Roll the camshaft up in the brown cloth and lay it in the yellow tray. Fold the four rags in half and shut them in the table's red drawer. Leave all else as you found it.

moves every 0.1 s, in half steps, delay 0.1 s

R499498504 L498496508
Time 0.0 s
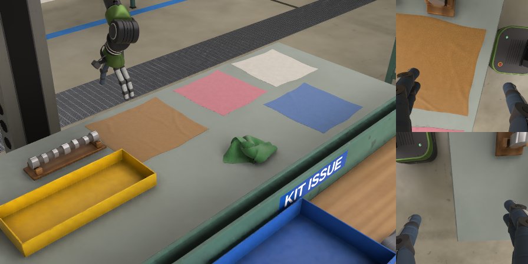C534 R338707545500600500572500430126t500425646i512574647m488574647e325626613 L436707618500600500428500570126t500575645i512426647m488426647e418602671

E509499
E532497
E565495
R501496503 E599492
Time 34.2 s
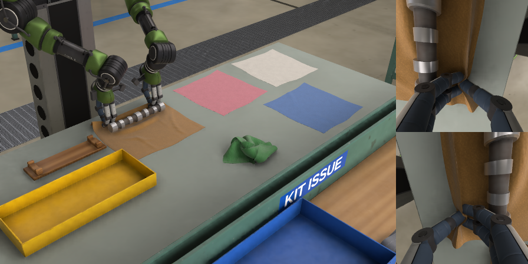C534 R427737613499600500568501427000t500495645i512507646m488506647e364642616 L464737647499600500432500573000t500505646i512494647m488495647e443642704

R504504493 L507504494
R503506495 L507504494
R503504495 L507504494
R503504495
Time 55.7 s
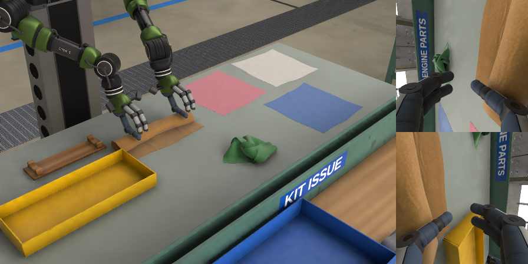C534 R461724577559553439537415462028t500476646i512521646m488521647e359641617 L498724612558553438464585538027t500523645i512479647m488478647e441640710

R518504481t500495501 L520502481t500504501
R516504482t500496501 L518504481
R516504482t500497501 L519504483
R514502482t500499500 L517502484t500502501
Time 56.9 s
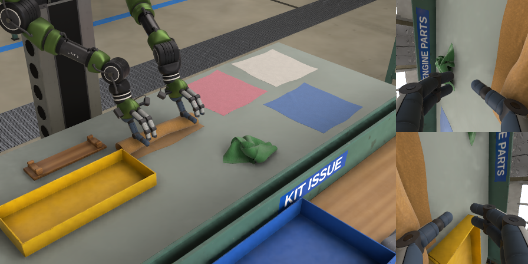C534 R468724568558553439537415461027t500477646i512521646m488521647e367642616 L506724604558553438464585538028t500523646i512479647m488478647e444642701

Lt500501500
Lt500501500
Lt500501500
Lt500500499
Lt500499500
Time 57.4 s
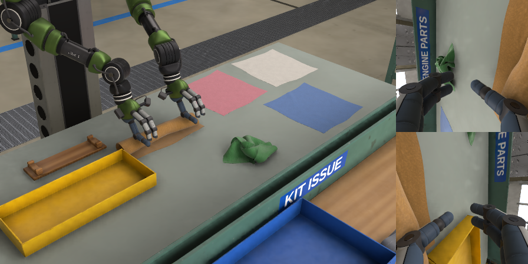C534 R469724568559553439536415462027t500478646i512521646m488521647e367642616 L506724603558553438464585538027t500522646i512479647m488478647e445642700

R498496500 L499498504t500501500
R498490500 L499492504t500501501
R498486500500502500500 L499486504
R499484502 L499484502500500498500
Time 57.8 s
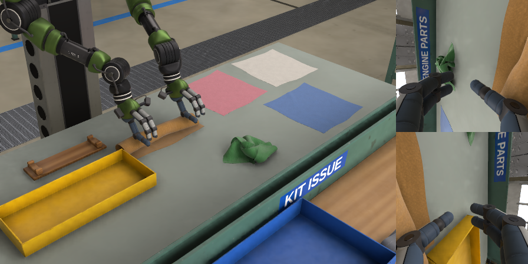C534 R469724568558553438536415462027t500478646i512521646m488521647e367642616 L506724604558553438464585538027t500522646i512479647m488478647e444642701

R494486508 L492486508
R483490516 L483492516502500500500
R472496529 L472494529
R460498540 L462496540
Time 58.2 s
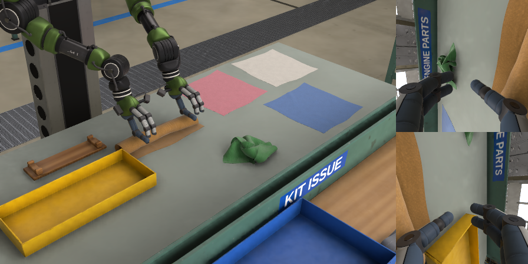C534 R467722569558553438536415461027t500478646i512521646m488521647e365642616 L505722605558553438464585539027t500522646i512479647m488478647e443642703

R457498545 L457498545
R459498543 L459498543
R468500532 L468500532
R480504521 L480506521
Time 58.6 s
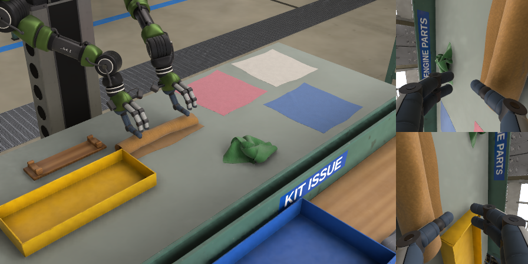C534 R461721576558553438536415461027t500478646i512521646m488521647e358641617 L498721612558553439464585539027t500522646i512479647m488478647e441640710

R490508511 L490508511
R495514505 L495514505
R497514503 L497512503
hold
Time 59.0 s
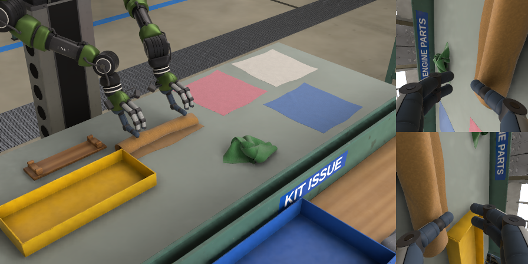C534 R459723578558553438536415461027t500478646i512521646m488521647e356641617 L496723614558553439464585539027t500522646i512479647m488478647e440640713

hold
hold
hold
hold
R498502500 L498502500
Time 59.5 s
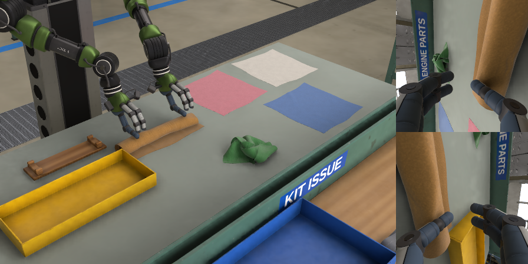C534 R459724578558553438536415461027t500478646i512521646m488521647e356641617 L496724614558553439464585539027t500522646i512479647m488478647e440640712

R498504500 L498504500
R498506500
R498506500 L500504502
R500506502
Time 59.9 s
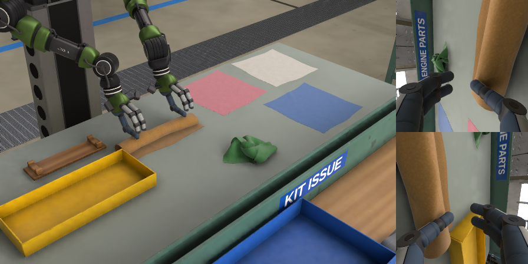C534 R459724578558553438536415461025t500479645i512521646m488521647e356641617 L496724614558553439464585539026t500522646i512479647m488478647e440640712

R500508500 Lt500501500
Rt500497501
Rt500496501 L501500498t500502500
R503502497t500494502 L503502495
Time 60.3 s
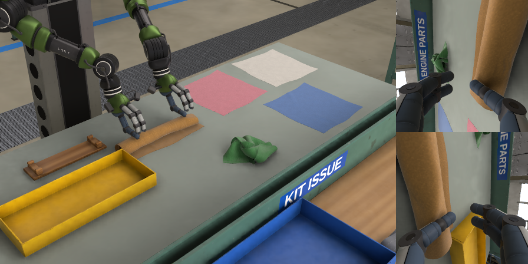C534 R459725578558553438536415461022t500482644i512521646m488521647e357641617 L496724614558553439464585539025t500521645i512479647m488478647e440640712

R507502494t500493502 L506502492
R508504490t500492502 L508502492t500503500
R510504489t500492502 L510502489
R511504487t500491502 L511502487
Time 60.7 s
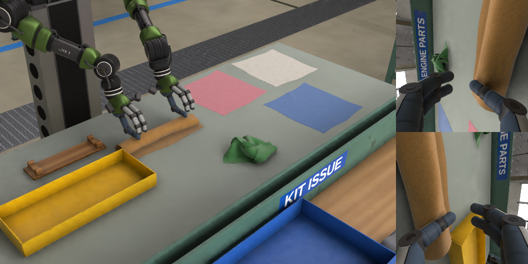C534 R460725577558553438536415461023t500482645i512521646m488521647e358641617 L497725613558553439464585539025t500520645i512479647m488478647e441640711

R513504487t500490502 L513502487t500504501
R515504484 L515502484
R514506482t500490502 L517502484t500505502
R516506482t500489502 L516502482
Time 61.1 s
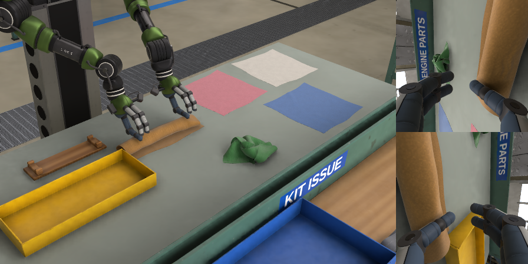C534 R462725575558553438536415461024t500481645i512521646m488521647e360642617 L499725611558553439464585539025t500521644i512479647m488478647e441641708

R518504481 L518502479t500505502
R518504479t500488503 L518504479
R518504479 L520504479t500505501
R520506479t500489502 L520502479t500506501
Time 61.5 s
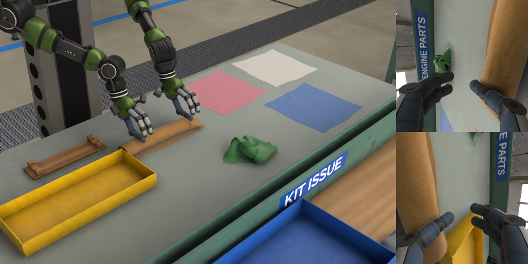C534 R465724572558553438537415461026t500479645i512521646m488521647e363642617 L502724608558553439464585539025t500520645i512479647m488478647e443641705

R520506479t500489502 L520502479
R519506477 L520504479t500507502
R517504477 L520504479
R518504479t500491501 L520502479
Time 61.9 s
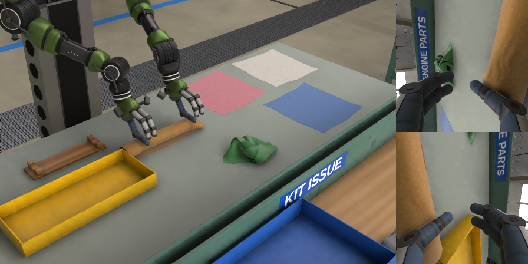C534 R468724569558554439537416461028t500476646i512521646m488521647e367642616 L506724604558553439464585539026t500522645i512479647m488478647e444642701

R518504479t500493501 L520502479
R518506479 L520502479
R518504479t500495500 L518502479
R516504482t500496500 L518502479t500504500
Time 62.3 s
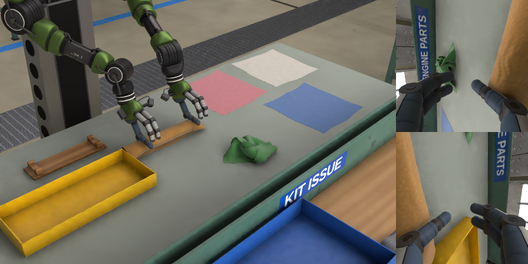C534 R472724565558554439537416461031t500474647i512521646m488521647e370642615 L509724601558554439464584539028t500524646i512479647m488478647e446642697

R514504482t500498500 L516502482
R514504482 L514502482t500503500
R515502484t500499500 L515502484t500502500
R513502485t500500499 L513502485t500501500
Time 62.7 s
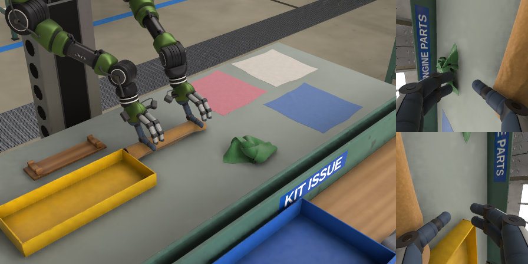C534 R474724562558554439537416461031t500474646i512521646m488521647e374642614 L512724598558554439464584539029t500525646i512479647m488478647e448642694

R511502487t500501499 L511500487
R509502488t500501499 L509500488t500499500
R508502490t500501500 L508502490
R506504490t500501500 L508502490
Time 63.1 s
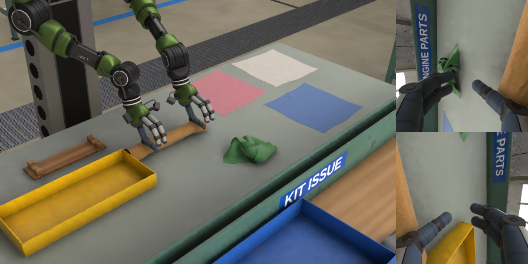C534 R476724560558554438537416461029t500475645i512521646m488521647e377642613 L514724596558554439464584539029t500525646i512479647m488478647e449642691

R504502493t500501500
Rt500501500 L503500495t500499500
R500502500
hold
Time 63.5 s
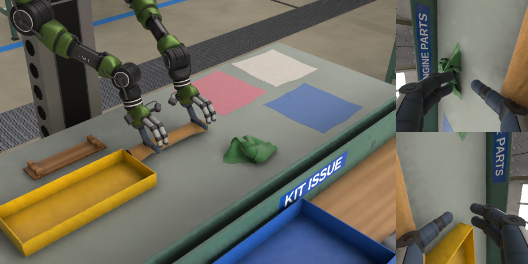C534 R477724559558553438536415461027t500478645i512521646m488521647e378642612 L515724595558554439464584539027t500522646i512479647m488478647e450642689

hold
R498498500t500498500i500501500m500501500 Lt500501500
R498492500t500489500i500509500m500509500 L498494500t500509500i500493500m500494500
R498484500t500477500i500518500m500518500 L498486500t500510499
R499478502t500471499i500520500m500521500 L498478500t500509499
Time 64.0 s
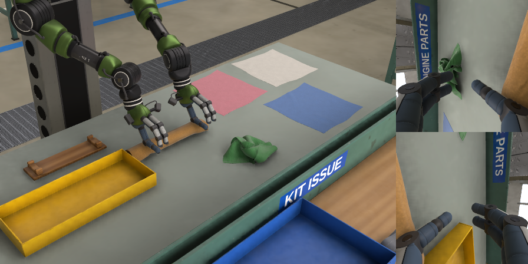C534 R477724559558553438536415461036t500472645i512526647m488526647e378642612 L515724594558553439464584539033t500526646i512476647m488476647e450642689

R499476502500500500500t500475498i500515500m500515500 L500474500t500506499
R500476508506500507500 L504470501503500505500t500501500
R500476516513500513500t500502500 L513466503511498512500t500497501
R501476531519498518500t500508501 L527460502516498515500
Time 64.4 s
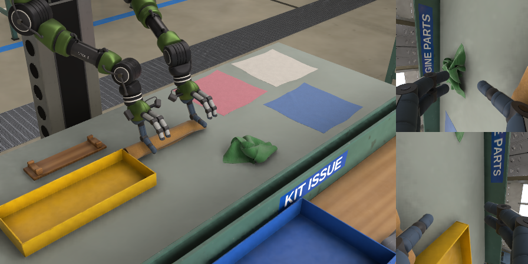C534 R477720559557555439538417460081t500445644i512543647m488543647e377642613 L515720595557555439463584540043t500533645i512472647m488473647e450642691

R501478541523498519500t500509501 L539458499518498516500
R503482549523498521500 L543462498517498519500
R504486552523500521500 L543466498517498519500
R504490554524500523500 L538470495519498518500
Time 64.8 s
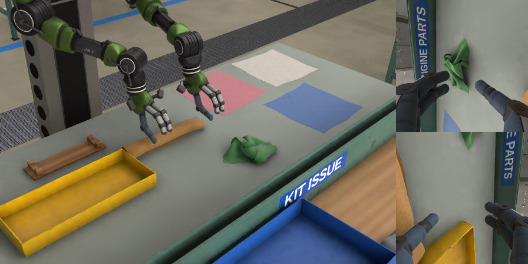C534 R478717566550569447547427450072t500454645i512544647m488544647e378642612 L521714595552566446454575547040t500530646i512472647m488473647e453642687

R505494556524500525500 L536474494519500518500
R507496558526500525500 L531478493519500518500
R512500559526500525500 L529482491519500518500
R514502560528500524500 L528484489518500516500
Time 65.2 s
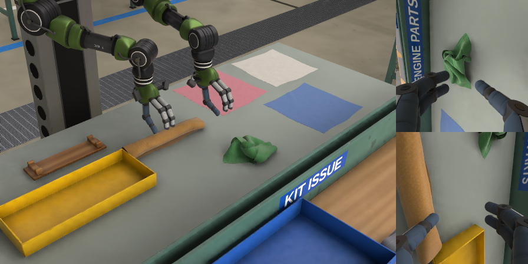C534 R478717575540581458556442441072t500455645i512544647m488544647e384641611 L527710594545576453447565555040t500529646i512472647m488472647e459640679

R515504562527500527500 L528486489518500516500
R515506566527500527500 L526488488519500518500
R515508566526500525500 L522490487518500516500
R511506549518500516500 L514492491513500513500
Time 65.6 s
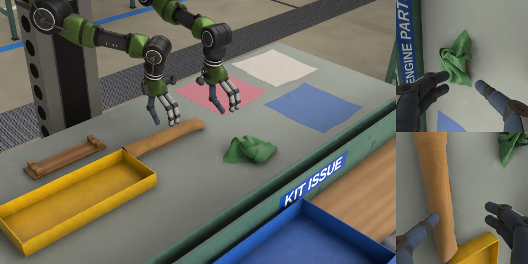C534 R481718586527592471563460434072t500455645i512544647m488544647e394639610 L532709592537585462441553561040t500529646i512472647m488472647e467637670

L507496496508500506500
hold
hold
hold
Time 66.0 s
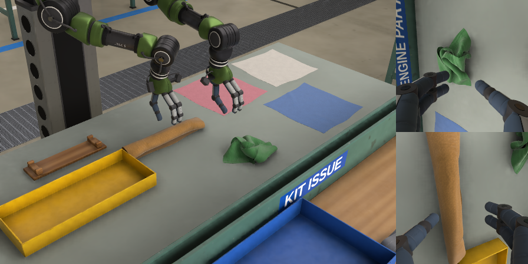C534 R482719591522595477565468431072t500455645i512544647m488544647e399637609 L533708591533588466439548563040t500529646i512472647m488472647e471635665

hold
R498500500
R496500501 L496498501 B501501500
R494500501 L494498501 B502501500
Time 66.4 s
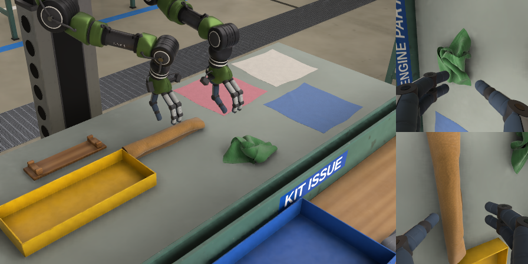C534 R482719591522595477565468431072t500455645i512544647m488544647e399637609 L533708591533588466439548563040t500529646i512472647m488472647e471635665

R490500502 L490498502 B503502500
R488498501 L488500501 B503503500
R484498502 L484500502 B504504500
R482498502 L482498502 B505504500
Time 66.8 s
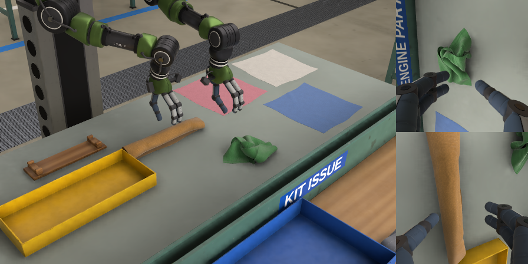C534 R482719591522595477565468431072t500455645i512544647m488544647e400638609 L533708591533588466439548563040t500529646i512472647m488472647e472635665

R481500505 L479498505 B507505500
R478500503 L476500503 B507506500
R474500504 L474500504 B508506500
R472498504 L472498504 B508506500
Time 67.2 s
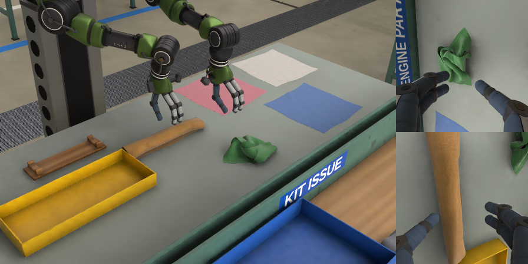C534 R483719591522595477565468431072t500455645i512544647m488544647e400639609 L534708591533588466439548563040t500529646i512472647m488472647e473636666

R468498505 L468498505 B509507500
R466500504 L466498506 B510508500
R466500506 L464498504 B511509500
R464500506 L464500504 B511509500
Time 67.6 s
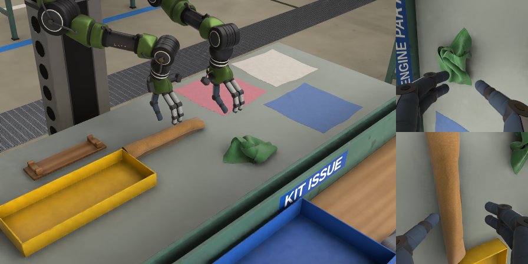C534 R483719591522595477565468431072t500455645i512544647m488544647e400640610 L534708591533588466439548563040t500529646i512472647m488472647e475637668

R463498507 L463500507 B511509500
R460498505 L461498507 B512509500
R458498506 L458498506 B513510500
R456500506 L456498506 B513510499
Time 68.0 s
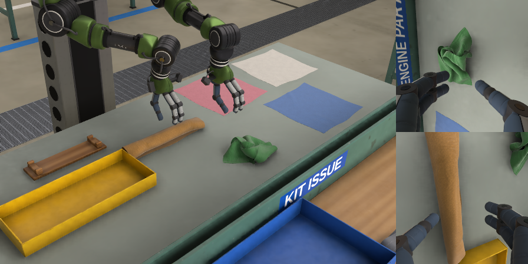C534 R483719591522595477565468431072t500455645i512544647m488544647e400641610 L534708591533588466439548563040t500529646i512472647m488472647e478638670

R456500506 L456500506 B513510499
R456500506 L454500507 B513511500
R454500507 L454500507 B514511500
R454498507 L454498507 B514511500
